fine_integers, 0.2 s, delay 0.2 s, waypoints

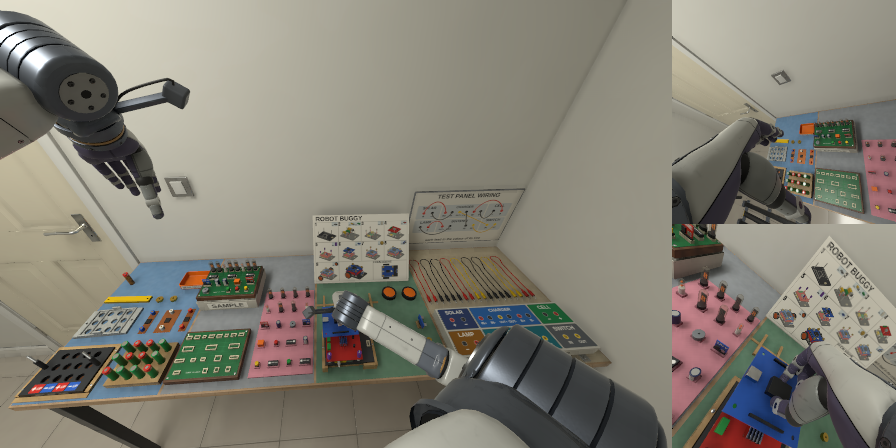R 452 -320 119, 1 0 -100, 84 -54 1, 11, tips 15 29 124, 15 64 125, 7 45 63, -10 43 56, -22 42 51. L 613 -8 589, 0 0 -100, -100 0 0, 96, tips 15 12 123, 21 -106 124, 4 -106 125, -13 -107 122, -28 -104 102. Base. Camera 120 -54 787, 65 -50 -57, -61 -80 0
45187,-31971,11901,27492,15060,63,1068,1499,2893,12402,1501,6440,12523,680,4483,6302,-988,4293,5599,-2209,4169,5080,61344,-776,58901,22214,-22192,-3,9600,1508,1197,12309,2107,-10567,12423,400,-10621,12529,-1252,-10688,12155,-2813,-10439,10221,0,0,0

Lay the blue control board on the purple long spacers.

40631,-29957,11058,27661,14841,-119,0,1625,4552,11905,1792,4914,12056,680,4504,6288,-995,4321,5572,-2143,4093,5128,61306,-774,58960,22217,-22195,7,9600,1508,1197,12309,2107,-10567,12423,400,-10621,12529,-1252,-10688,12155,-2813,-10439,10221,21,44,-2
